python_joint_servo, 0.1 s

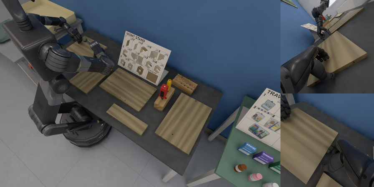R joints 49 3 -84 76 34 -54 65, 398 161 21, -27 25 -93, 92 36 -17, 30, tips 15 14 124, 14 75 125, 6 43 74, -10 40 66, -22 39 60. L joints 35 60 -60 45 142 -79 -122, 370 446 28, 6 -32 -95, -18 93 -32, 53, tips 15 -6 124, 21 -74 125, 4 -74 125, -12 -75 122, -27 -77 109. Torso joints 325. Base. Camera -106 -928 1050, 40 40 -83, 71 -70 0
right.servo_j([0.847, 0.052, -1.457, 1.324, 0.585, -0.936, 1.129])
right.gripper.move(0.030)
right.move_thumb(0.015, 0.014, 0.124)
right.move_index(0.014, 0.075, 0.125)
right.move_middle(0.006, 0.043, 0.074)
right.move_ring(-0.010, 0.040, 0.066)
right.move_little(-0.022, 0.039, 0.060)
left.servo_j([0.608, 1.047, -1.043, 0.793, 2.483, -1.388, -2.135])
left.gripper.move(0.053)
left.move_thumb(0.015, -0.006, 0.124)
left.move_index(0.021, -0.074, 0.125)
left.move_middle(0.004, -0.074, 0.125)
left.move_ring(-0.012, -0.075, 0.122)
left.move_little(-0.027, -0.077, 0.109)
torso.move(0.325)
base.move(0.000, 0.000, 0.000)

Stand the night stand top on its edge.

right.servo_j([0.845, 0.033, -1.462, 1.308, 0.604, -0.919, 1.112])
right.gripper.move(0.034)
right.move_thumb(0.015, 0.013, 0.124)
right.move_index(0.016, 0.083, 0.126)
right.move_ring(-0.010, 0.041, 0.066)
right.move_little(-0.021, 0.039, 0.059)
left.servo_j([0.605, 1.030, -1.040, 0.780, 2.492, -1.397, -2.145])
left.gripper.move(0.039)
left.move_thumb(0.016, -0.027, 0.123)
left.move_index(0.021, -0.075, 0.126)
